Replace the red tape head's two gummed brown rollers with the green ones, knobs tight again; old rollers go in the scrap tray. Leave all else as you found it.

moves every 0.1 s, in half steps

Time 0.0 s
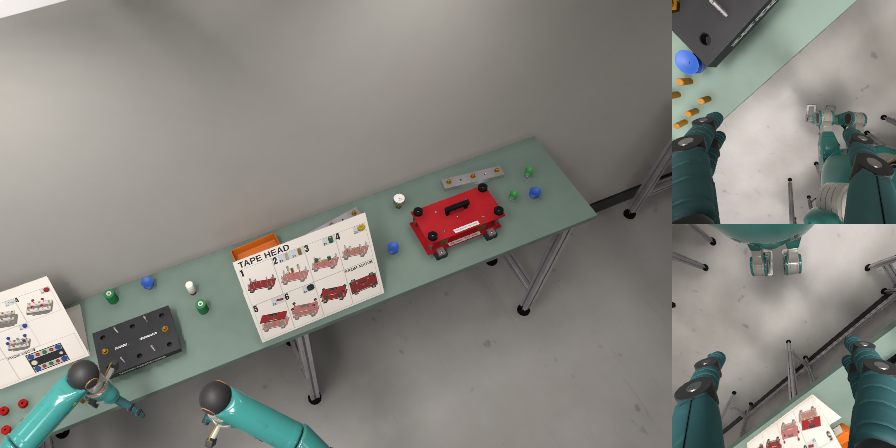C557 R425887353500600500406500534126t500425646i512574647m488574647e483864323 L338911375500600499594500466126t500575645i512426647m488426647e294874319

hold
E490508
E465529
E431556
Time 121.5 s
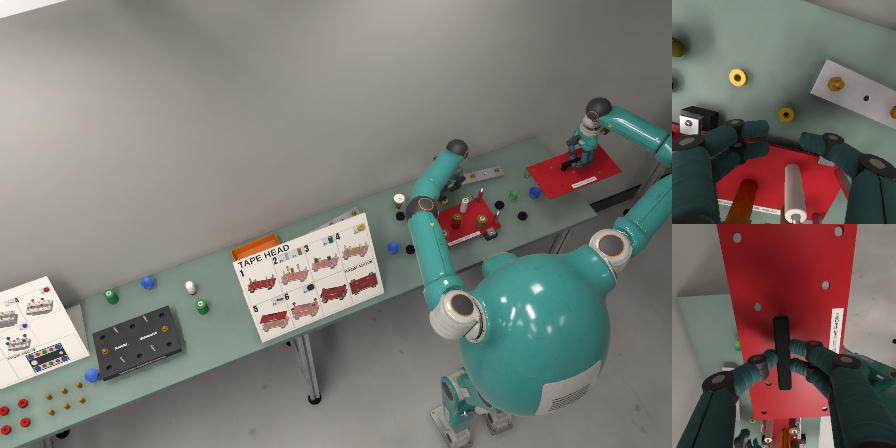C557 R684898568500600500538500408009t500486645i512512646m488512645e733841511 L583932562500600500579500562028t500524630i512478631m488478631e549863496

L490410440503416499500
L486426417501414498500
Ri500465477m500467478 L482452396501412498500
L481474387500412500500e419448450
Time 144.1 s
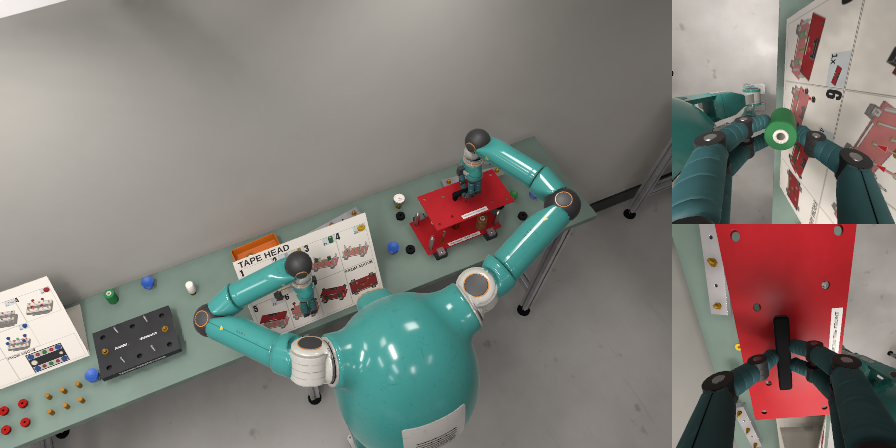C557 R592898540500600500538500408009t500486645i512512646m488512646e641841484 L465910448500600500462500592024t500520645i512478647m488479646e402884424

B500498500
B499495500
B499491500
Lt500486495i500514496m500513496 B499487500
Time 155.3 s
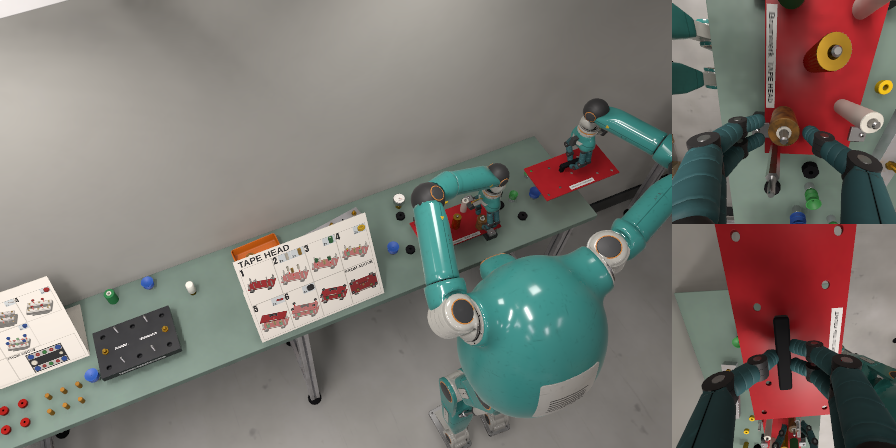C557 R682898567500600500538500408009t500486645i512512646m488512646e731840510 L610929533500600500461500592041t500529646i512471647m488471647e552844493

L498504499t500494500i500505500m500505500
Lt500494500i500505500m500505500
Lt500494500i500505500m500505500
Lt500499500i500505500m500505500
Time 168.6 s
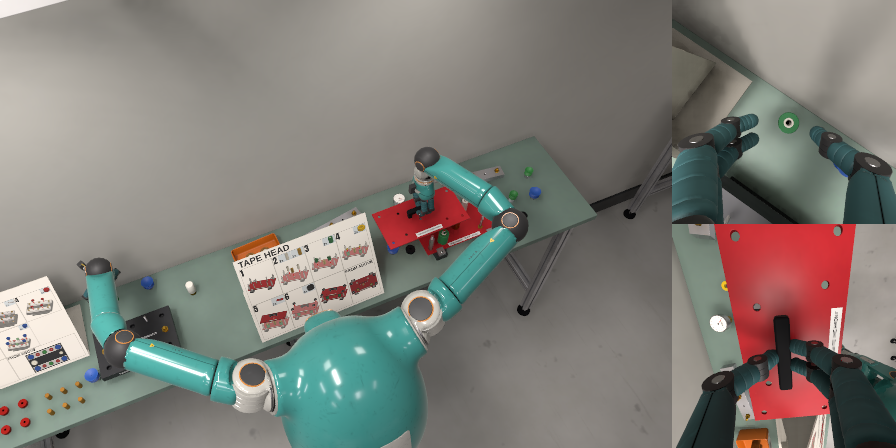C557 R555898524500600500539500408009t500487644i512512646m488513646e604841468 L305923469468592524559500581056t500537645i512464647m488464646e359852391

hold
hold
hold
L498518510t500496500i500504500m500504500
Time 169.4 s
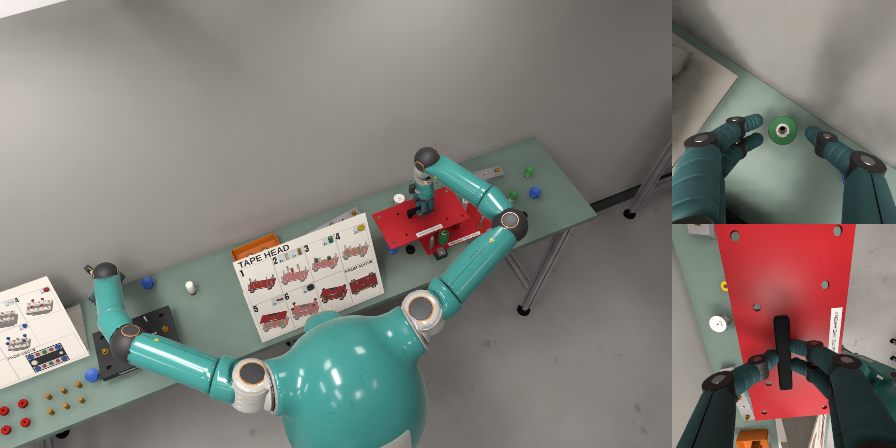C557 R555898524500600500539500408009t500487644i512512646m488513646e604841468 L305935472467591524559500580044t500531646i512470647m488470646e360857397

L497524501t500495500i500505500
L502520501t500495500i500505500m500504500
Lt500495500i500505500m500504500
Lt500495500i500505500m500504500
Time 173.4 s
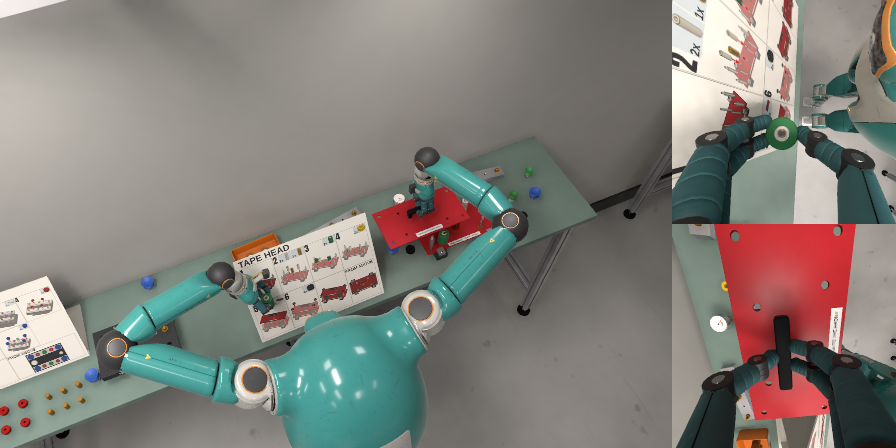C557 R555898524500600500539500408009t500487644i512512646m488513646e604841468 L438896444537591516539500408025t500521645i512479646m488478646e362835384

hold
hold
hold
hold
B500499500
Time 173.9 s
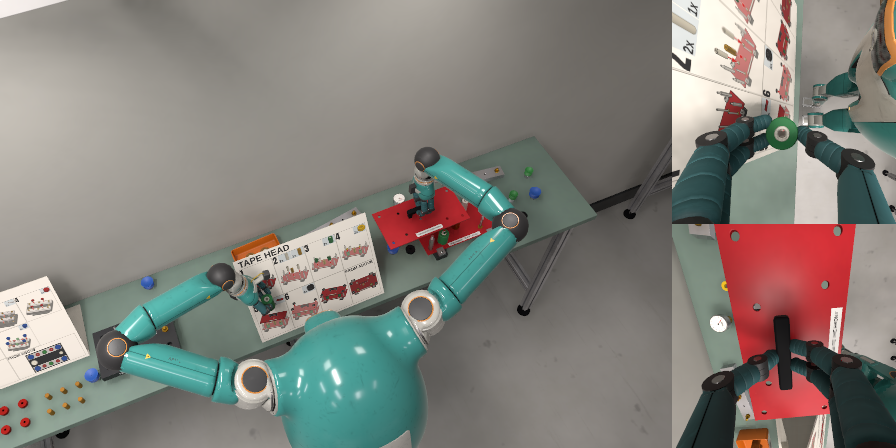C557 R555898524500600500539500408009t500487644i512512646m488513646e604841468 L438896444537591516539500408025t500521645i512479646m488478646e362835384

B500496500
B500494500
B499491500
Lt500486495m500512496 B499488500
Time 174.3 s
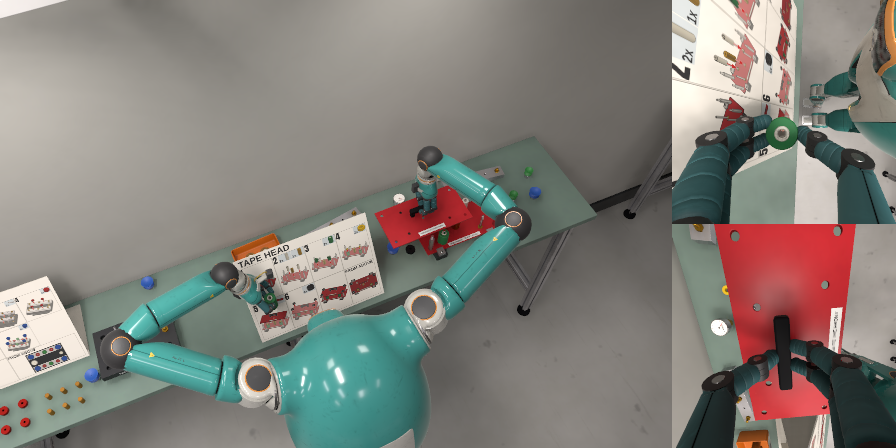C557 R557898525500600500539500408009t500487644i512512646m488513646e606841469 L441897445538591516539500408025t500521645i512479646m488478646e364835385

B499486500
B499484500
B499481500
B499479499
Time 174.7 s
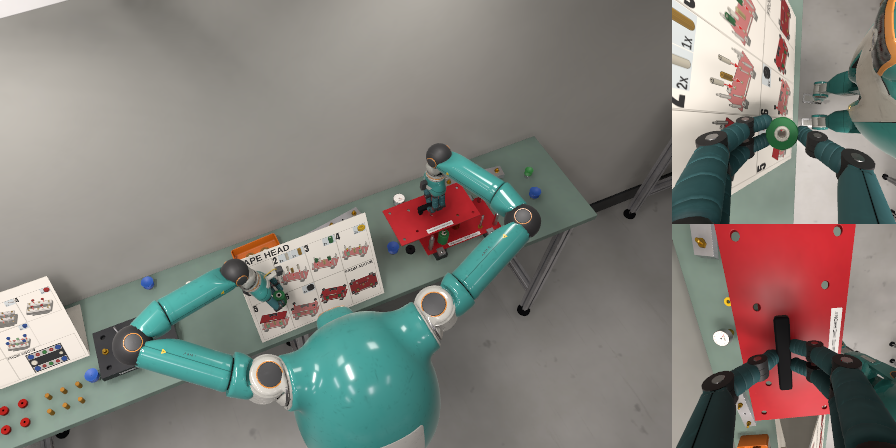C557 R563897527500600500539500408009t500487644i512512646m488513646e613841471 L447897447538591516539500408025t500521645i512479646m488479646e371835387

B499477499
B498475500
B498473500
B498471500
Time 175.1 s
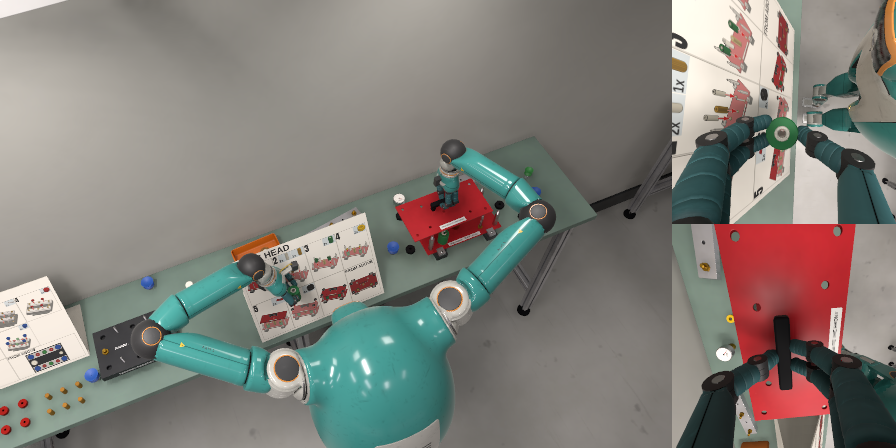C557 R574897531500600500539500408009t500487644i512512646m488513646e623841475 L457896451538591516539500408025t500521645i512479646m488479646e381835391

B498469500
B498467500
B498466499
B498465499
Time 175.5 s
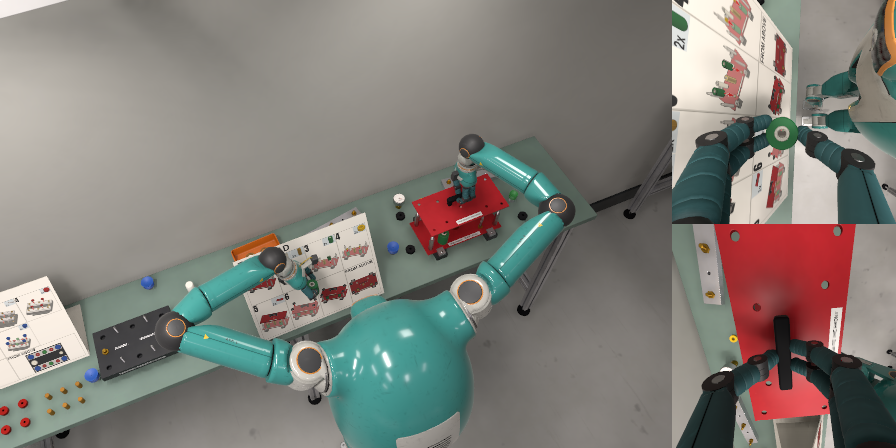C557 R587898535500600500539500408009t500487644i512512646m488513646e636841479 L470896455538591516539500408025t500521645i512479646m488479646e394835395

B498464500
B498462500
B498461499
B497461499
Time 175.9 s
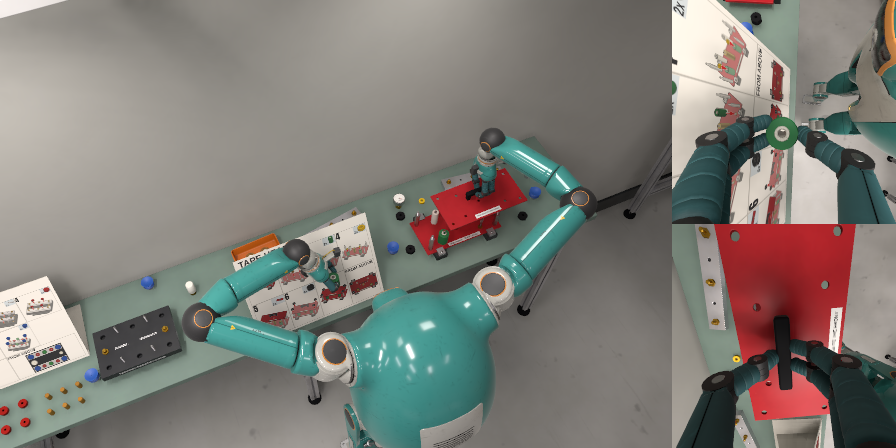C557 R605898541500600500539500408009t500487644i512512646m488513646e652841484 L488896462538591516538500408025t500521645i512479646m488479646e410835401

B497460500
B498460500
B498460500
B498460499
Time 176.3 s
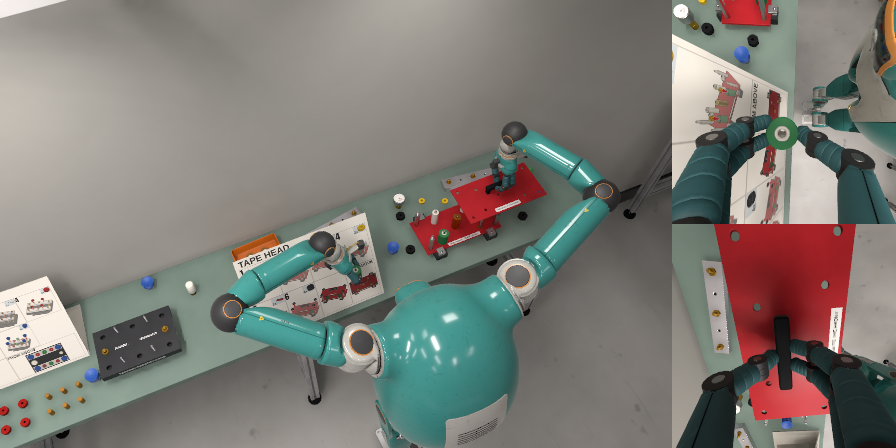C557 R621898547500600500539500408009t500487644i512512646m488513646e668841490 L504896467538591516538500408025t500521645i512479646m488479646e426835407

B497459499
B497460499
B498460500
B498461500
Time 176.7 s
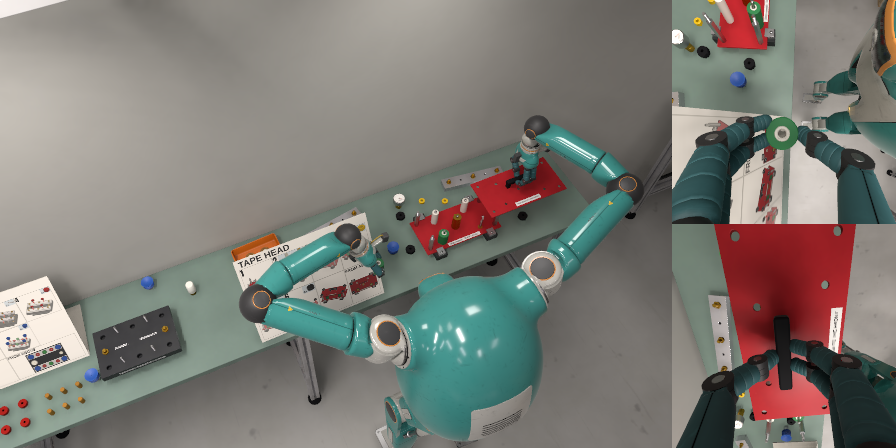C557 R636897551500600500538500408009t500487644i512512646m488513646e685841495 L519896472537591516538500408025t500521645i512479646m488479646e443835413

B498462500
B498463500
B498464499
B497465499
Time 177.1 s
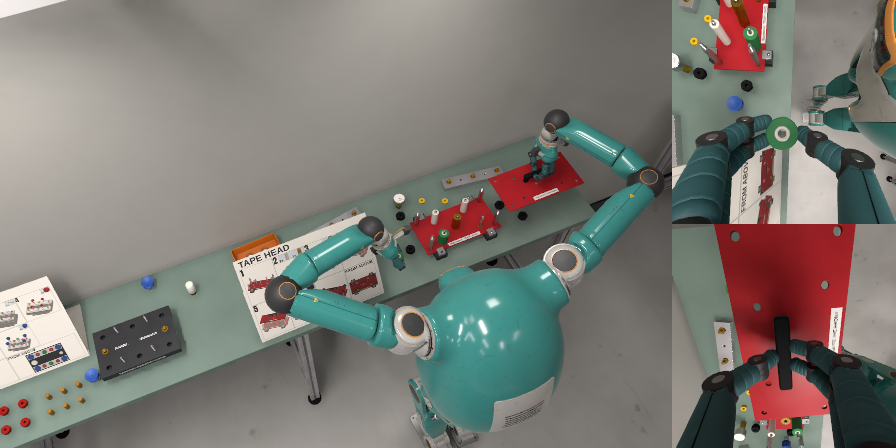C557 R651898557500600500538500408009t500487644i512512646m488513646e700841501 L534896478538591516538500408025t500521645i512479646m488479646e458835418

B497467500
B498468500
B499470500
B499471500
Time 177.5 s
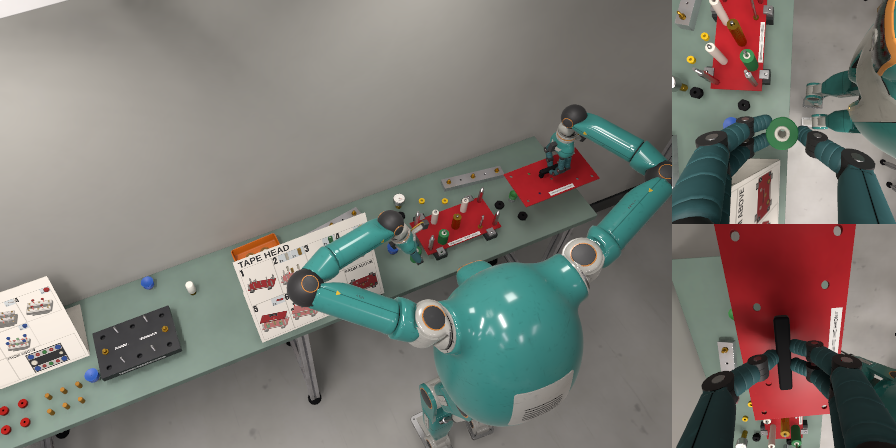C557 R666898562500600500538500408009t500487644i512512646m488513646e713841505 L549896483538591516538500408025t500521645i512479646m488479646e471835423

B498473500
B498476499
B498478499
B499480500
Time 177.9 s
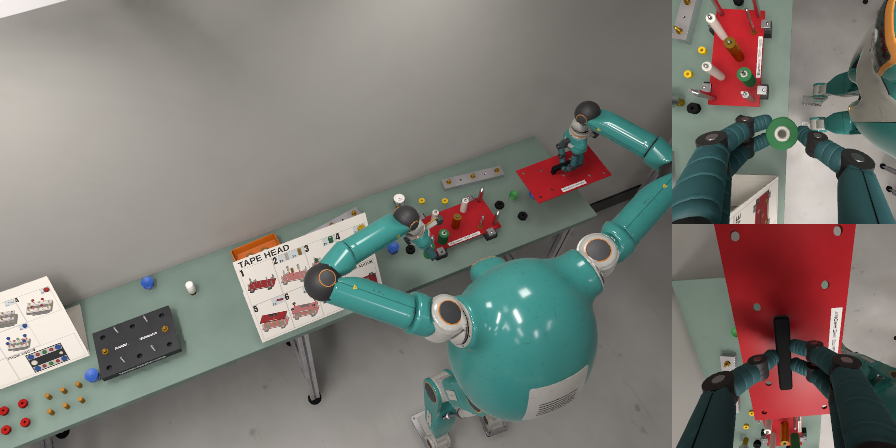C557 R676897565500600500538500408009t500487644i512512646m488513646e724841508 L559896486538591516538500407025t500521645i512479646m488479646e481835426

Lt500486496m500513496 B499482500
Ri500465478m500467480 B499485500
B499487500
B500490500
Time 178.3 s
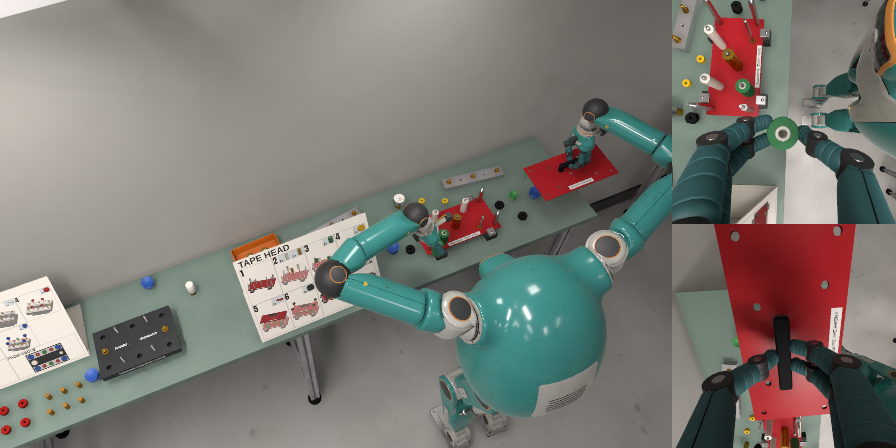C557 R682898567500600500538500408009t500487644i512512646m488513646e730841510 L565896488538591516538500407025t500521646i512480646m488479646e488835428

B500492500
B500495500
B500497500
hold
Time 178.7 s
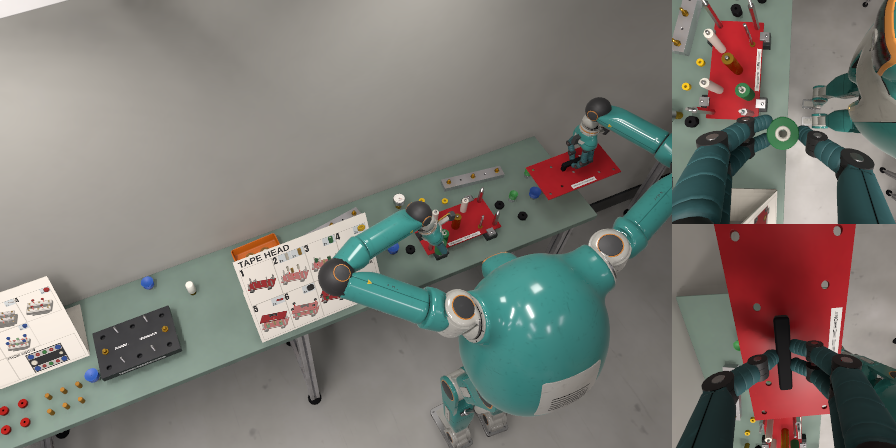C557 R684898568500600500538500408009t500487644i512512646m488513646e732841511 L567896489538591515538500407025t500521646i512480646m488479646e490835429

hold
hold
hold
L503500503
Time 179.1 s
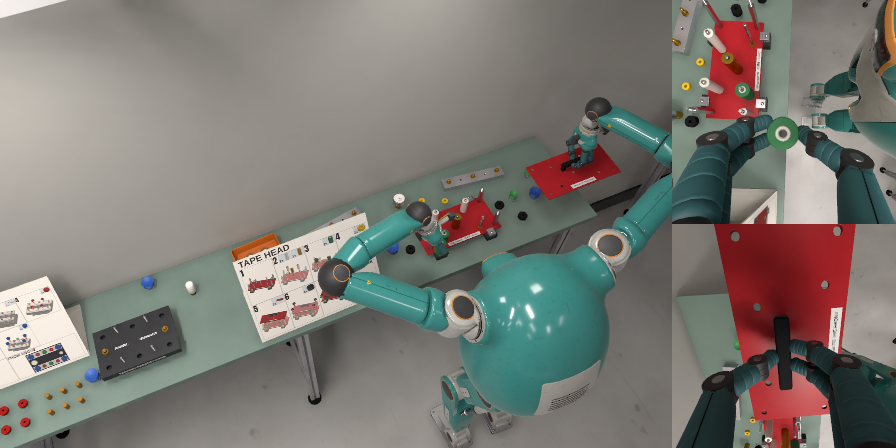C557 R684898568500600500538500408009t500487644i512512646m488513646e732841511 L567896489538591516538500407025t500521646i512480646m488479646e490835429

L523500522
L546500547
L567498568
L581498582e554486617
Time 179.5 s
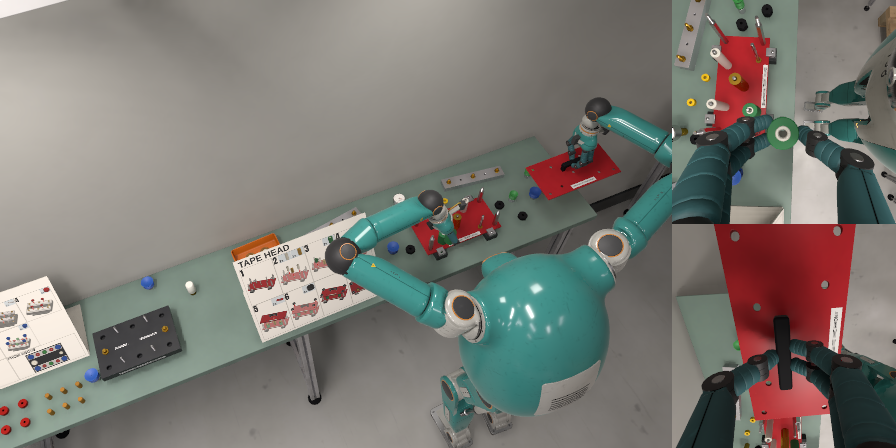C557 R684898568500600500538500408009t500487644i512512646m488513646e733841511 L578896500538591515538500407025t500522646i512480646m488479646e495835444

L591498591e569484618
L594500594
L594502594
L592506593
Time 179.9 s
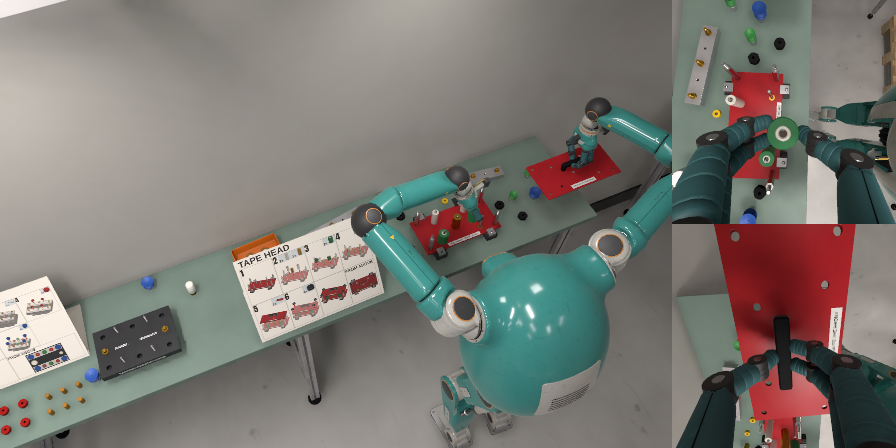C557 R684898568500600500538500408009t500487644i512512646m488513646e733841511 L598897521537592514538499407025t500522646i512480646m488479646e511833469

L578530579503498499500e580516575
L561554562e565526559
L534564538e538532539
L513560516
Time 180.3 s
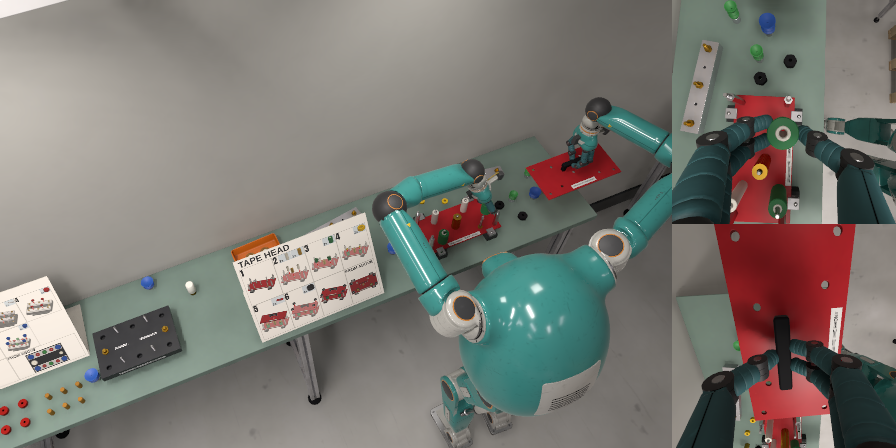C557 R684898568500600500538500408009t500487644i512512646m488513646e733841511 L609906532537592515538499408025t500522646i512480646m488479646e525839483

L500536504
L498510499
L499502497
hold
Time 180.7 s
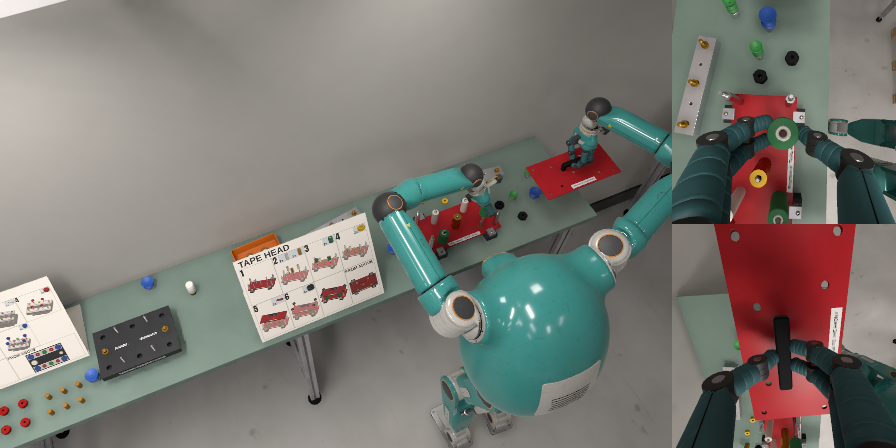C557 R684897568500600500538500408009t500487644i512512646m488513646e733841511 L609911532538591516539500408025t500522646i512480646m488479646e525841484

hold
hold
L497506497
L495516496
L495522496
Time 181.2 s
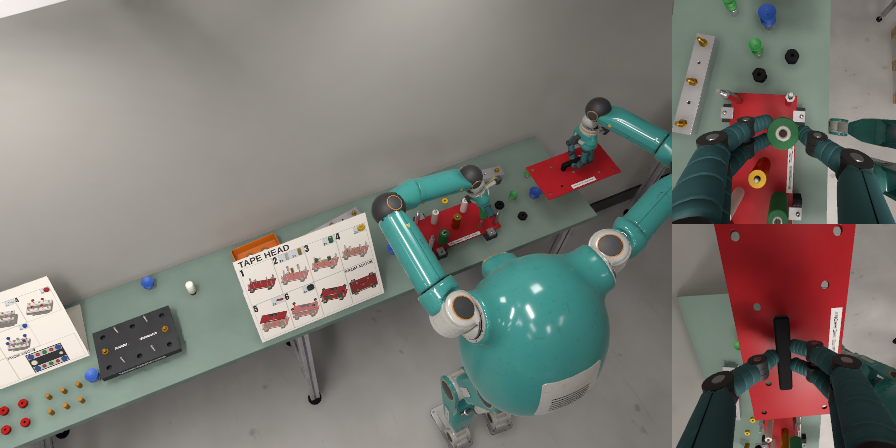C557 R684898568500600500538500408009t500487644i512512646m488513646e733841511 L609913532538591516539500408025t500522646i512480646m488479646e525842484

L498522499
L502526501
L502536501
L502552501
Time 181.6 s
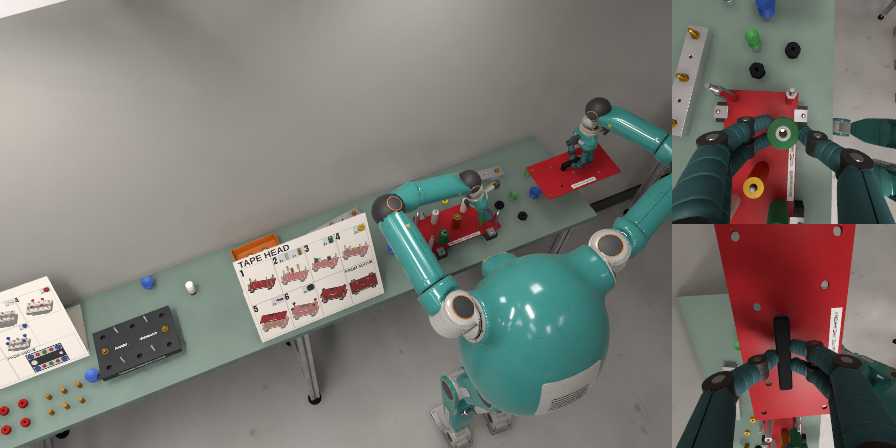C557 R684898568500600500538500408009t500487644i512512646m488513646e733841511 L609919532538591516539500408025t500522646i512480646m488479646e525845485

L502560501
L500554500e507524509
L500538500
L500520500
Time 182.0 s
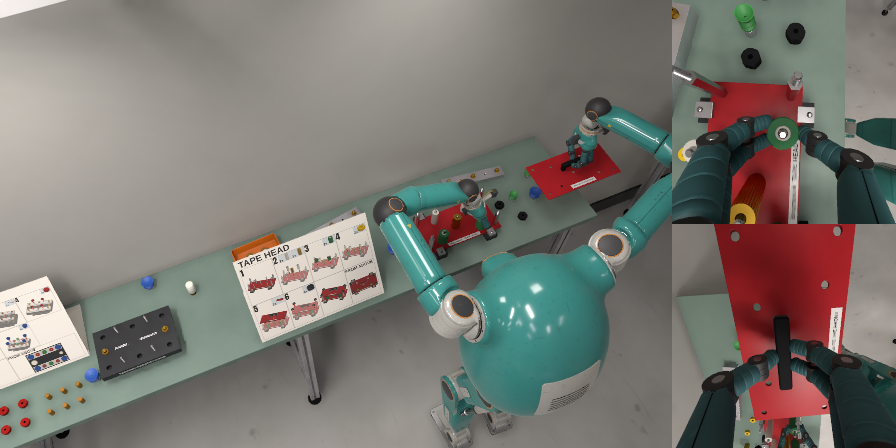C557 R684897568500600500538500408009t500487644i512512646m488513646e733841511 L609930532538591516539500408025t500521646i512480646m488479646e526851487

hold
hold
hold
Lt500488496i500509497m500509497
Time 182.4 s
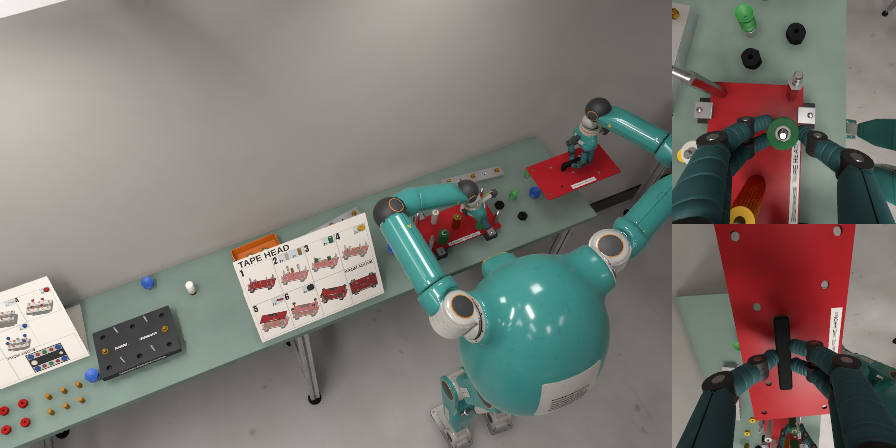C557 R684898568500600500538500408009t500487644i512512646m488513646e732841511 L609930532538591516539500408025t500521646i512480646m488479646e526851487

Lt500496499i500503499m500503499
Lt500501500i500499500m500499500
Lt500502500i500498500m500498500
Lt500503500i500497500m500497500
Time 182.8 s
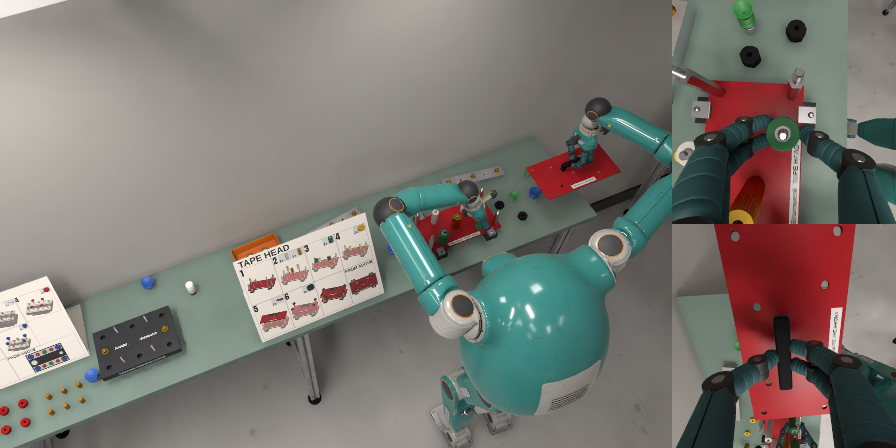C557 R684898568500600500538500408009t500487644i512512646m488513646e733841511 L609931532538591516539500408028t500523646i512478647m488478646e526851487

L501496498t500504500i500496500m500496500
L501482498t500511500i500490500m500489501
L502466501499496502500t500509500m500491501
L501458503498478506500i500493500
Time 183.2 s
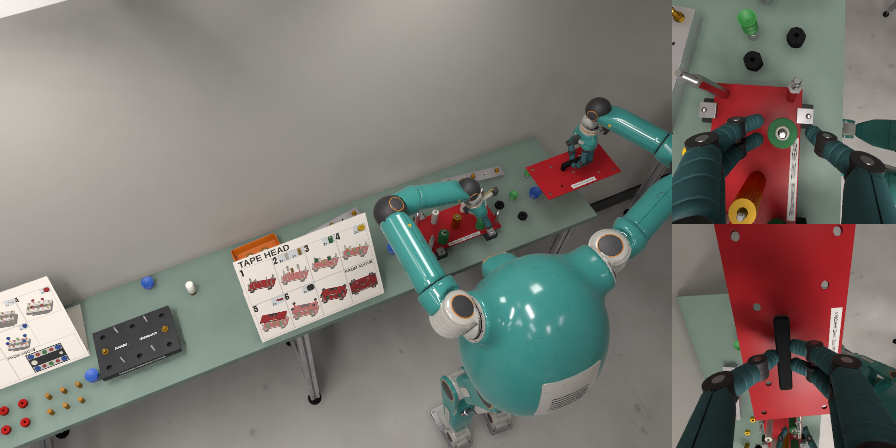C557 R684897568500600500538500408009t500487644i512512646m488513646e733841511 L609926532536592516542500409047t500533646i512469647m488468647e527849487

L502460501496456509500
L504468500490432513500
L504474500485416516500e572436510
L504478502481408514500e578444510
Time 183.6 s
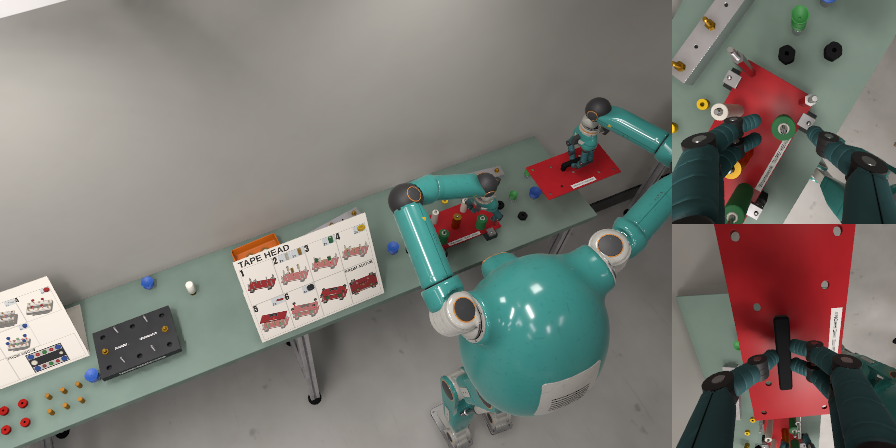C557 R684898568500600500538500408009t500487644i512512646m488513646e733841511 L609921532519596522576499435050t500534646i512467647m488467647e536837488

L504480502480408511500
L504480502477408508500
L501480503477408504500
L501482503477408499500
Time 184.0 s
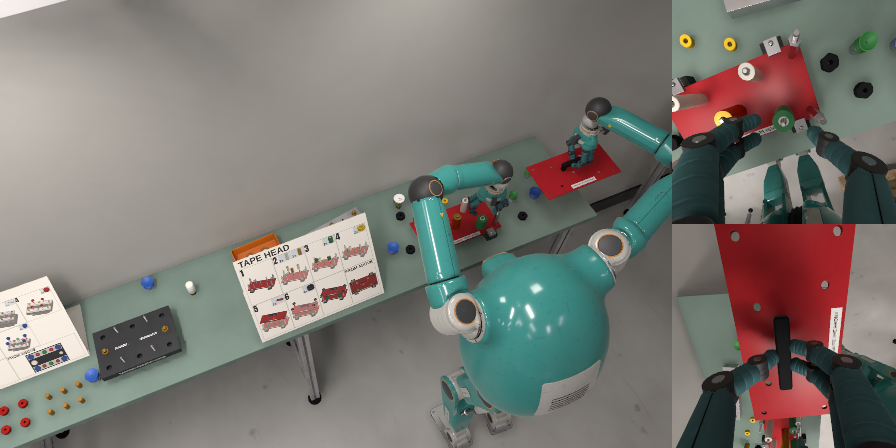C557 R684897568500600500538500408009t500487644i512512646m488513646e733841511 L609916533500600509600500507050t500534646i512467647m488467647e550831490

Rt500537475 L501484503478414495500
L500488500486446497500
hold
L500500500500498500500
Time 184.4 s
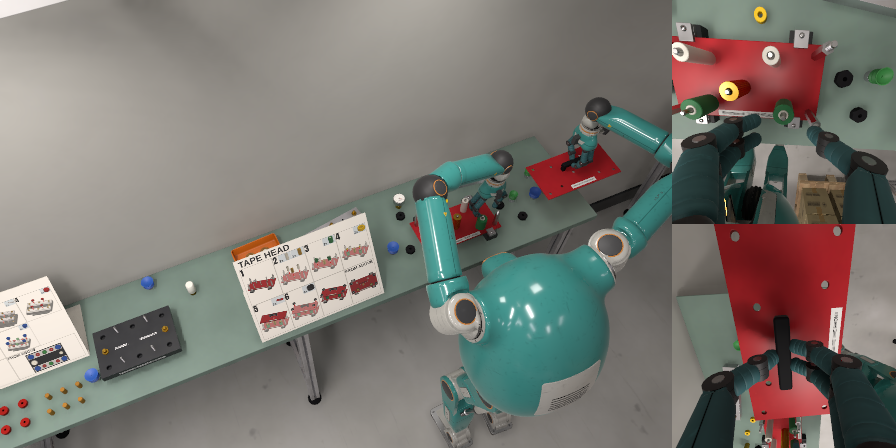C557 R684898568500600500538500408009t500487644i512512646m488513646e733841511 L610914533500600500592500539050t500534646i512467647m488467647e553832490

hold
hold
Lt500506502i500494502m500494502
Lt500519503i500481503m500481503
Lt500530502i500472502m500471502
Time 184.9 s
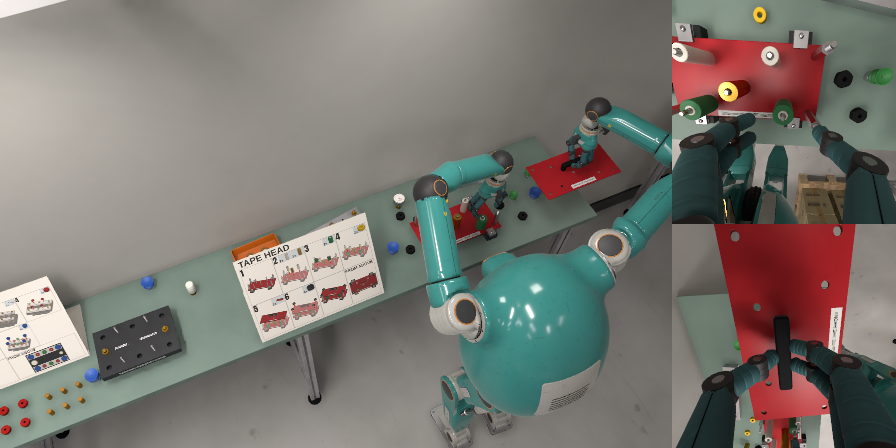C557 R684898568500600500538500408009t500487644i512512646m488513646e733841511 L610914533500600500592500539072t500546649i512456649m488456650e553832491

Lt500533498i500466498m500469499
Lt500522497i500475497m500475497
Lt500513497i500486497m500486497
hold
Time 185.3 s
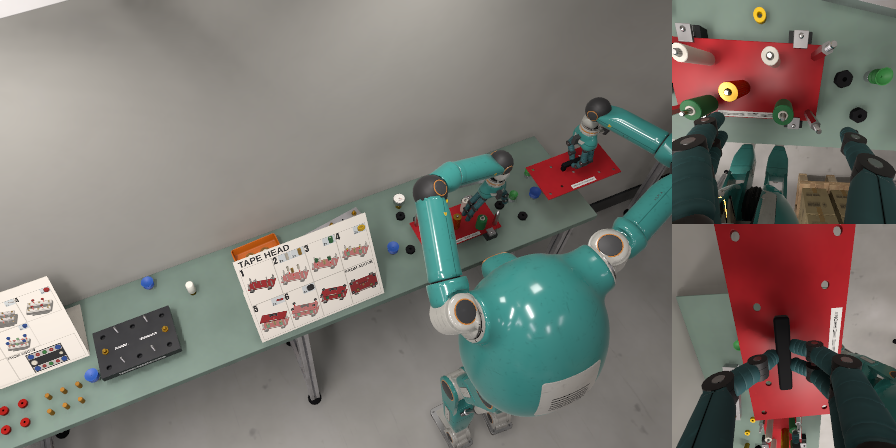C557 R684898568500600500538500408009t500487644i512512646m488513646e733841511 L610914533500600500592500538126t500574646i512427647m488427647e553832491

hold
L489500511t500496500i500504500m500503500
L478500521t500488500i500512500m500512500e496502498
L470500531
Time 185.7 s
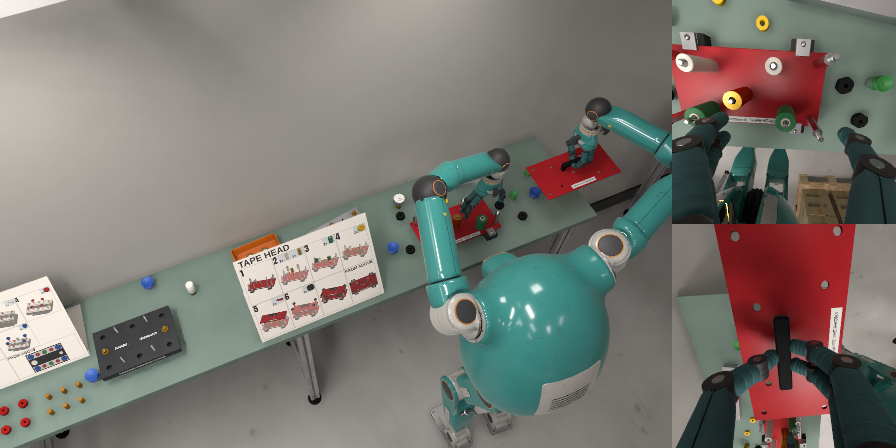C557 R684897568500600500538500408009t500487644i512512646m488513646e733841511 L607914536500600500592500538115t500567646i512435647m488434648e552832491

L467498538t500490499i500510499m500510499
L463502543t500493499i500510499m500510499
L458498550t500494500i500511500m500511500
L455498553t500495500i500512500m500511500
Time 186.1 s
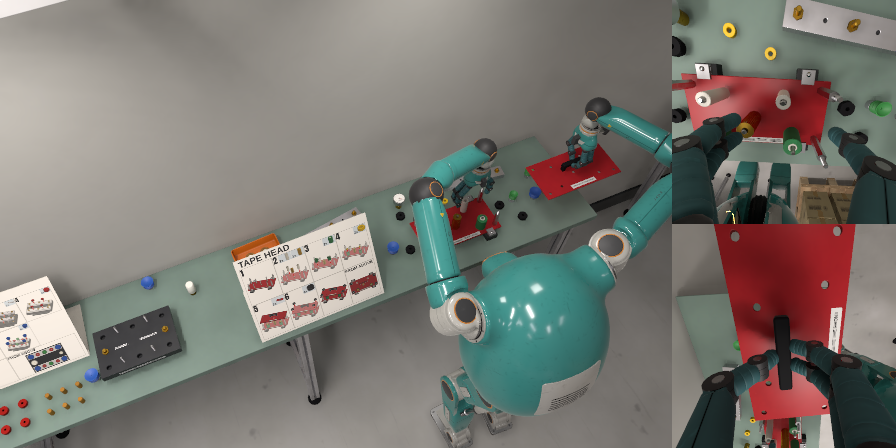C557 R684898568500600500538500408009t500487644i512512646m488513646e732841511 L598914546500600500592500538093t500558646i512447647m488447647e551836492

L454504555t500494500i500513497m500512498
L454512555t500493500i500512494m500511495
L456522551t500492500i500513487m500512489
L460534546t500491499i500512487m500513486
